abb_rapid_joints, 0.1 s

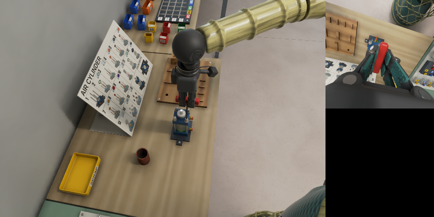R joints 148 40 57 108 -48 -88 35, 616 -163 256, 0 0 -100, -32 95 0, 17. Torso joints 453. Base. Camera 403 276 921, 33 -46 -83, -86 -51 -7
MoveAbsJ [147.6,40.2,56.9,107.7,-48.1,-87.9,35.1], vmax, fine, tool0;
g_MoveTo 16.8;
Set_torso [452.9];
Set_base [0.0,0.0,0.0];

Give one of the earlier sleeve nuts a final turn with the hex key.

MoveAbsJ [151.3,38.0,51.6,107.7,-45.4,-85.1,57.2], vmax, fine, tool0;
g_MoveTo 0.0;
Set_base [0.1,0.1,0.0];
